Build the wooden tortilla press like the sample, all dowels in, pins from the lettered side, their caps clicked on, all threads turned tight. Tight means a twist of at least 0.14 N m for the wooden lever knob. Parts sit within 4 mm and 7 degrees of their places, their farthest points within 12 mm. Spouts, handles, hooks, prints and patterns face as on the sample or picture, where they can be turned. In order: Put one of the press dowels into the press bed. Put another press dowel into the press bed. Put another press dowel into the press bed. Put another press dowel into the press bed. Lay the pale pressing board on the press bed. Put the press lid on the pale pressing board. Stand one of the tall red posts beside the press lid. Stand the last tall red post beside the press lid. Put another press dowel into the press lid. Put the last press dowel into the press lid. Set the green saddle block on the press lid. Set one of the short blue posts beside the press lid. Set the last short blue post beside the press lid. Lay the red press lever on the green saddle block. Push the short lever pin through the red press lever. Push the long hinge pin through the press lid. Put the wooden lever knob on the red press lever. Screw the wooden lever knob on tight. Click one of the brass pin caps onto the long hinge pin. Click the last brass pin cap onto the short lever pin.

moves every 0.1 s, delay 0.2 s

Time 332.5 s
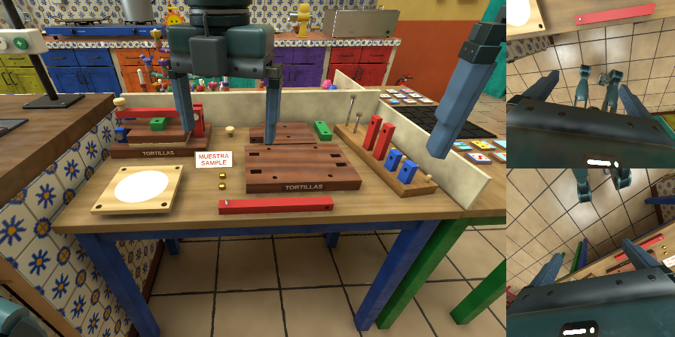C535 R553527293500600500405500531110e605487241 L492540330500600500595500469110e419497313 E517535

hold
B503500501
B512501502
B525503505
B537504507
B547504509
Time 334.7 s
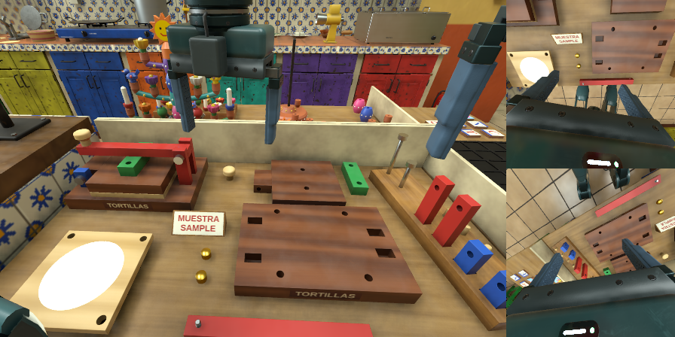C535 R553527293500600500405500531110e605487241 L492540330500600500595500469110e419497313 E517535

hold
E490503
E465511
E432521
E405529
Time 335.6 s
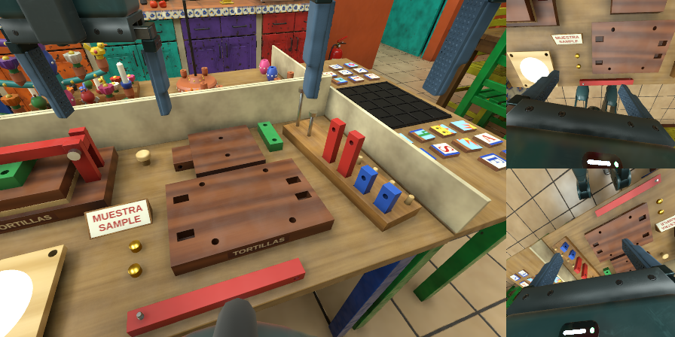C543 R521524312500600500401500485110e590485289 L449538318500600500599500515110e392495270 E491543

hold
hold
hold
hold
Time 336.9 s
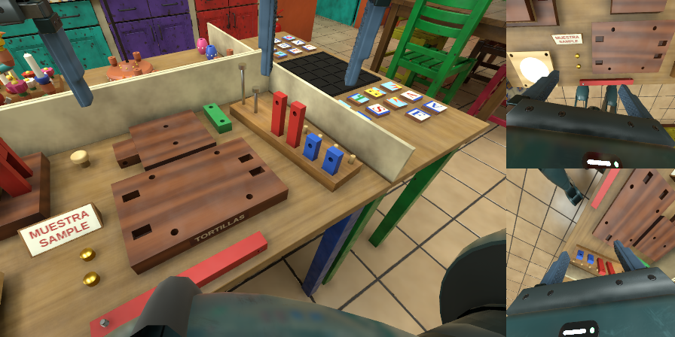C545 R517533321497600498407498538073e589487298 L440537312500600500596500527110e389494258 E484546

R511518514498538500466e511514506
R512518514497537500500e510512503
R512518514496537500500e510514505
R511518514496537500500
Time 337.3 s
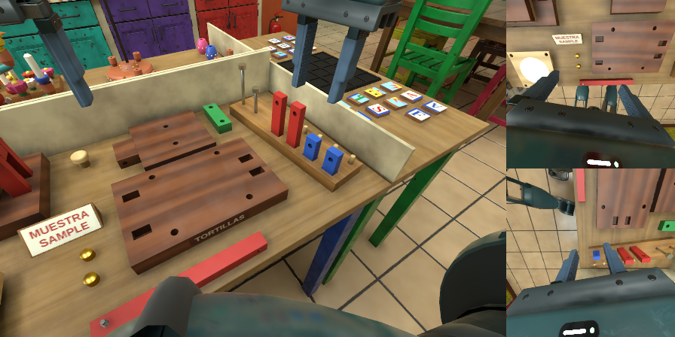C545 R522541328494600496443500582037e594493301 L440537312500600500596500527110e389494258 E484546

R511518515496538500500e510514505
R511518514496538499500e509514504
R512518514496538499500e508513503
R512518514495537499500e508515504
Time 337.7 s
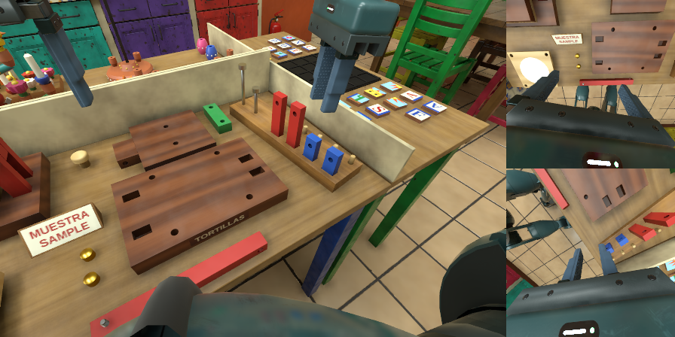C545 R527549334491599493497506600030e598499303 L440537312500600500596500527110e389494258 E484546

R511518515495537499500e507513504
R511518515495537498500e507515504
R511518514495537498500e506514504
R512518514494537498500e507516504
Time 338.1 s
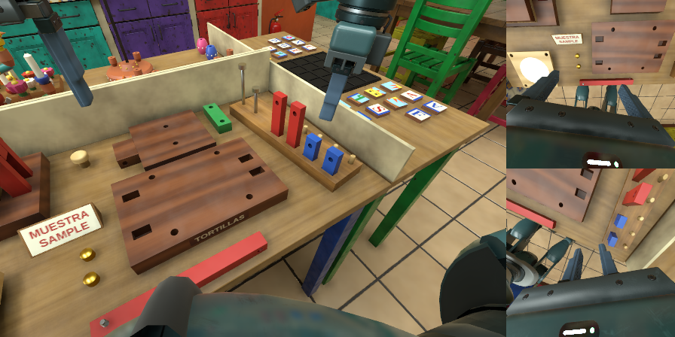C545 R532557341488599491552513585030e601505304 L440537312500600500596500527110e389494258 E484546

R512518514494537498500e506513503
R512518514494537498500e505514503
R511518514494537497500e504514503
R511518515493537497500e502510503
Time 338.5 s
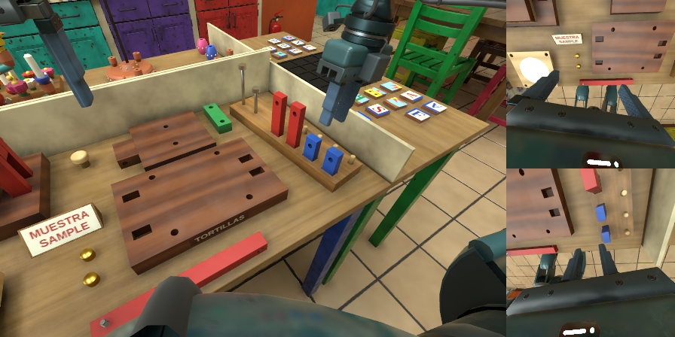C545 R537565347485598489589518542030e604512306 L440537312500600500596500527110e389495258 E484546

R511517515493537497500e502510503
R511518514493537497500e503512503
R512518514493536497500
R512518514492536497500
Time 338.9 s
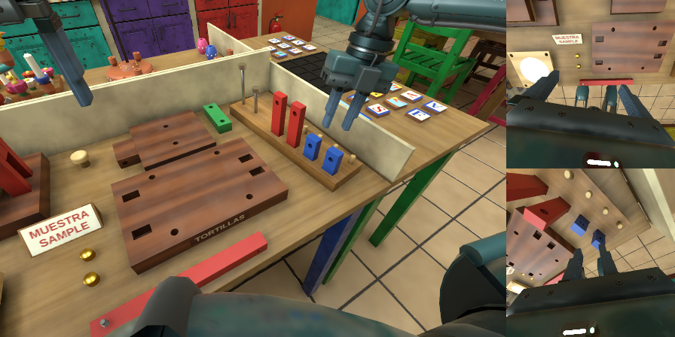C545 R542573353483598487598515485030e605517307 L440537312500600500596500527110e389494258 E484546

R511518514492536496500e500511504
R511518514492535496500
R509518511494529497500
R506517508496520497500
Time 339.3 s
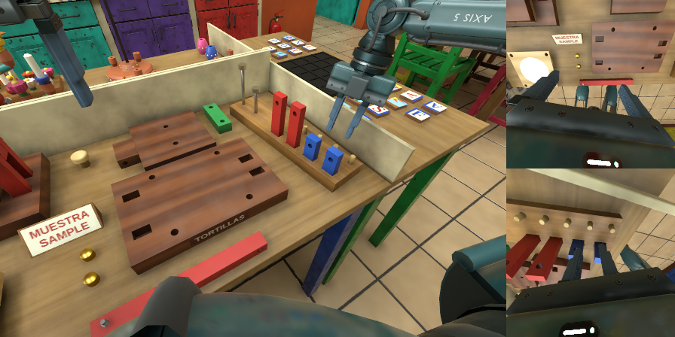C546 R548581360480597485575505435030e605521309 L440537312500600500596500527110e389494257 E484546

R503513504498511498500
R501509502499504500500
R501505500
hold
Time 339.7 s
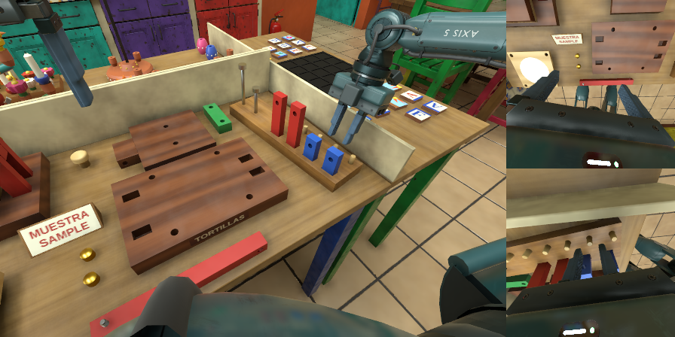C545 R549587362479597485561501421030e604523310 L440537312500600500596500527110e389494258 E484546

hold
hold
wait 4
R498509500
R497517500499501500500e499511504
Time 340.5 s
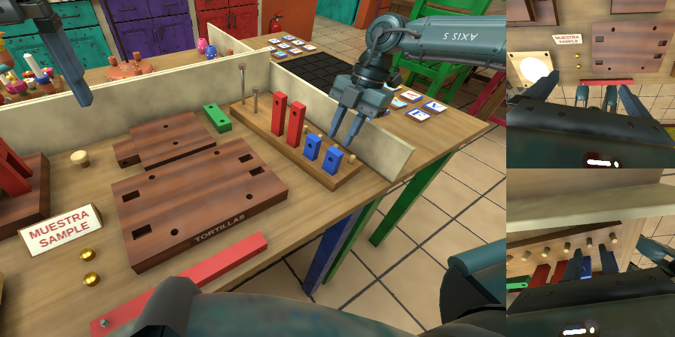C545 R549587362479597485561501421030e604523310 L440537312500600500596500527110e389494258 E484546

R498516500e500512503
R500510500500500500470
R500504500
hold
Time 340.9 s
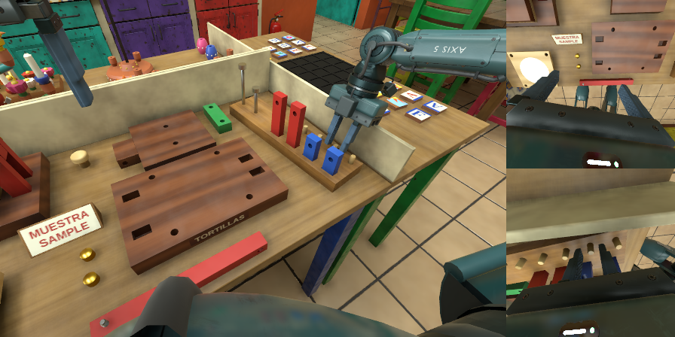C546 R549593362479596484561500420029e604527311 L440537312500600500596500527110e389494258 E484546

hold
hold
hold
R500498500
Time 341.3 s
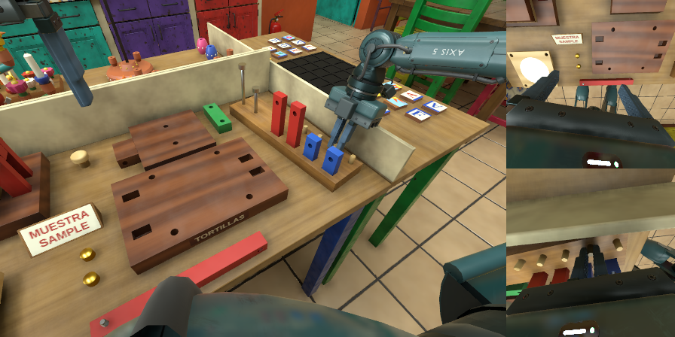C545 R549593362479596484561500420010e604527311 L440537312500600500596500527110e389494258 E484546

R500489500
R500478500
R499465500
R498456500
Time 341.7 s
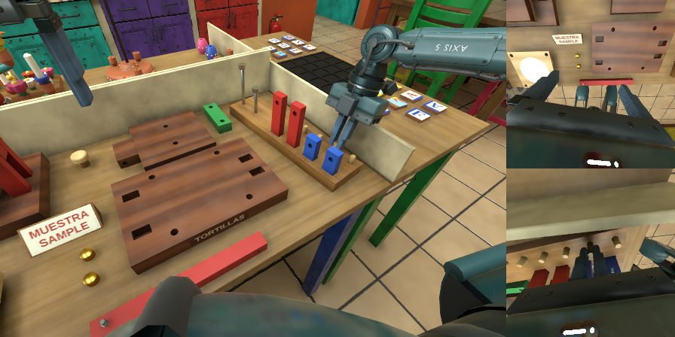C546 R549589362479596484561500420010e605525311 L440537312500600500596500527110e389494258 E484546

R491459499
R480469496500501500500
R462480492500502500500e483484509
R447490489500502500500e475484514
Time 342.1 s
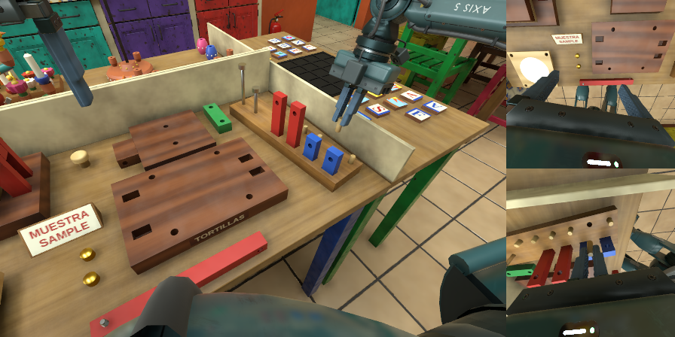C545 R544572361479597485560501420010e603520311 L440537312500600500596500527110e389494258 E484546

R440498488500502500500e470488517
R439504487500502501500e467491517
R438507486500502501500
R438508487500503500500
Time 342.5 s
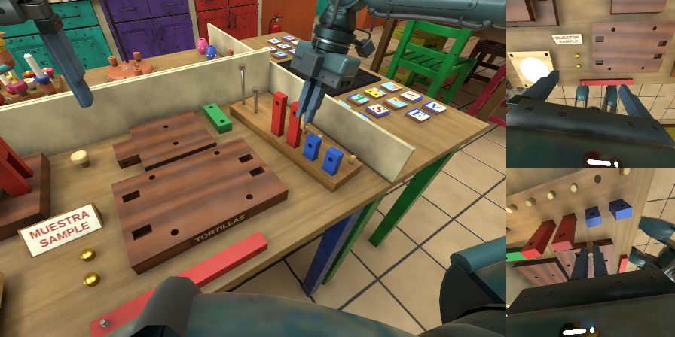C546 R519570356479597485558500418010e590514318 L440537312500600500596500527110e389494258 E484546

R439508487
R439508487500502501500
R439508487500502501500
R439508487501502501500
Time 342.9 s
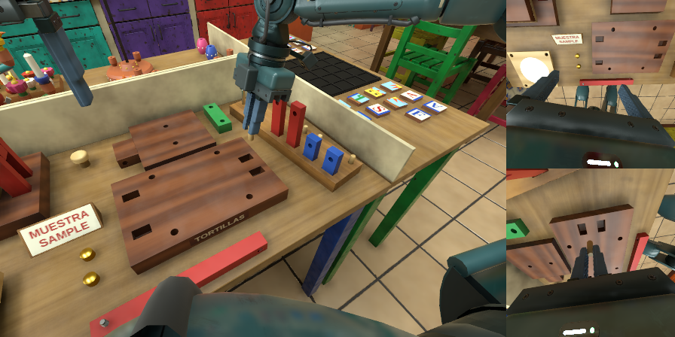C545 R492573350478597485555500417010e571512325 L440537312500600500596500527110e389494258 E484546

R439508488501502501500
R439508488501503500500e444502500
R440509488e444504496
R445511488500502501500e449509494
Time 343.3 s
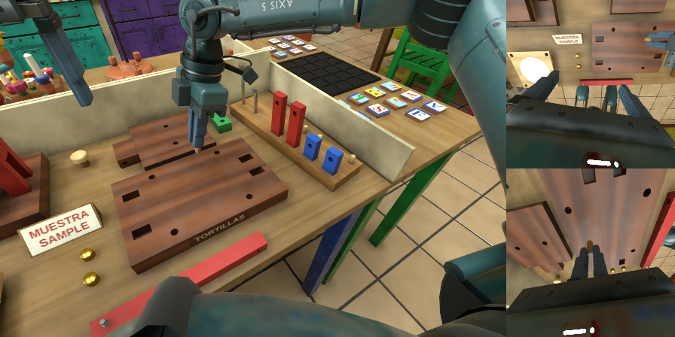C545 R468577346478596486553500415010e553513328 L440537312500600500596500527110e389494258 E484546

R460517492
R477521496
R491516499
R498510500501500500500
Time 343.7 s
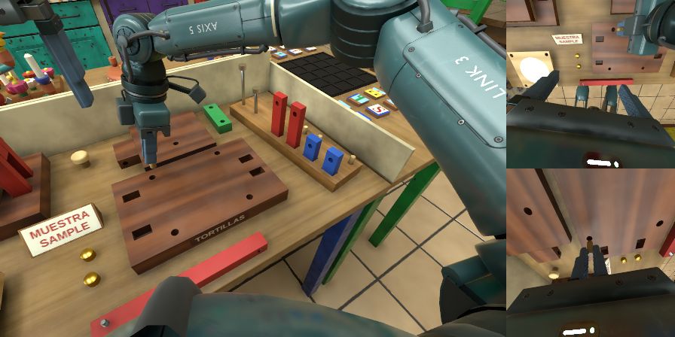C545 R447584341477596486550500414010e530518326 L440537312500600500596500527110e389495258 E484546

hold
hold
R500500500
hold
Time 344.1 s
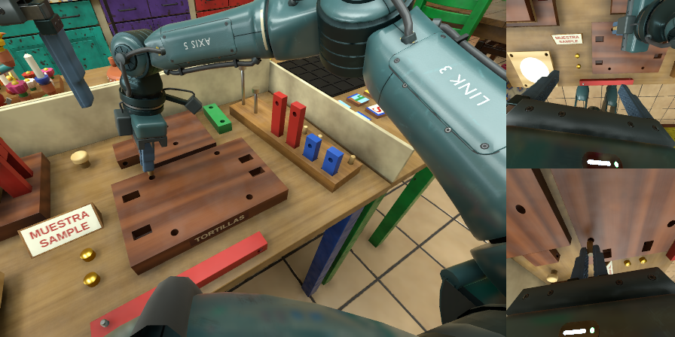C545 R446587341477596487550500414010e529520326 L440537312500600500596500527110e389495258 E484546

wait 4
R500501499499500500500
R500503498
R500507499499500501500
R500510500
R500509500500500500500
R500508500
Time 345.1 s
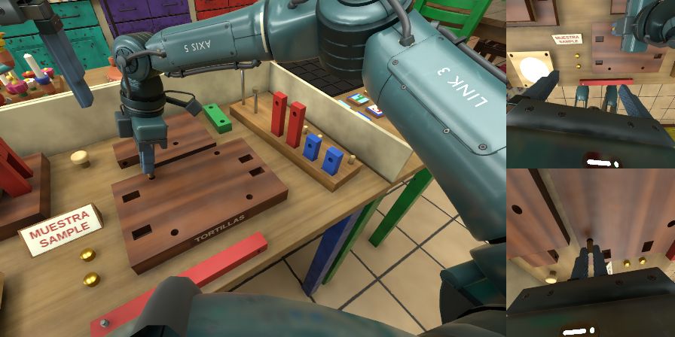C545 R446589340476596486550499414010e529521326 L440537312500600500596500527110e389495258 E484546

hold
hold
hold
R500503500
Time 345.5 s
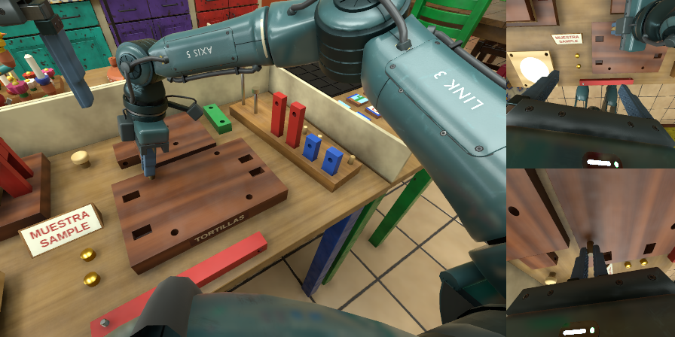C545 R446590341476596486550500414010e529522327 L440537312500600500596500527110e389495258 E484546

R500501500500500500514
R500500500
hold
hold
R499498500
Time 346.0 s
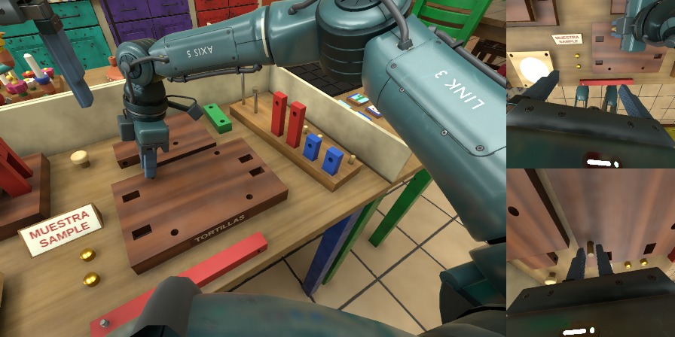C546 R446590340476596486550500414024e529521326 L440537312500600500596500527110e389495258 E484546

R498492499
R497487498
R497488498
R498492498
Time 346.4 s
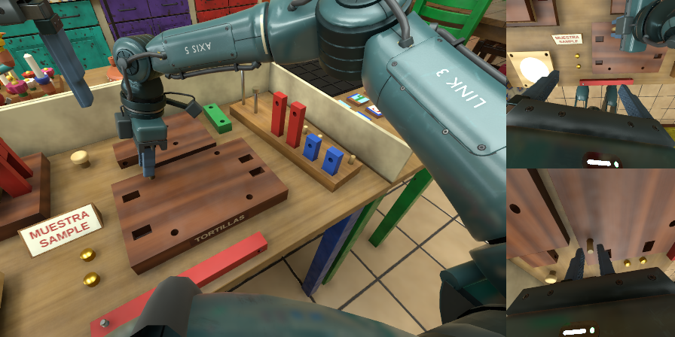C545 R445587340476596486550500414024e529520326 L440537312500600500596500527110e389495258 E484546

hold
hold
R500500500500500500476
hold
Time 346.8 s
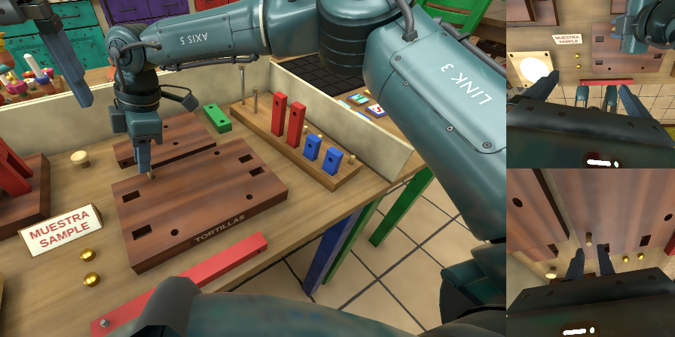C545 R444585339476596486550500414024e528519325 L440537312500600500596500527110e389495258 E484546

hold
hold
hold
hold
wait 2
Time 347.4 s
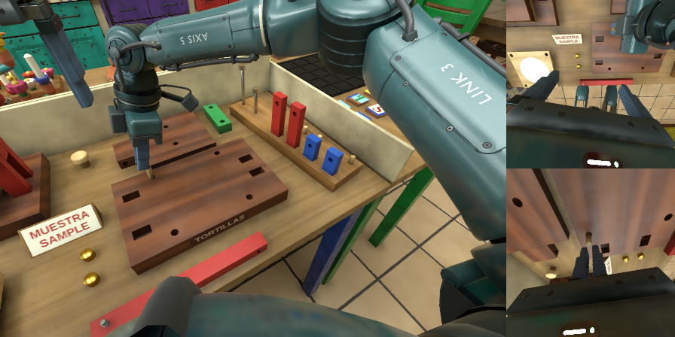C545 R444585339476596486550500414000e528519325 L440537312500600500596500527110e389495258 E484546

R500501500
R500506500
R500511500
R500514500
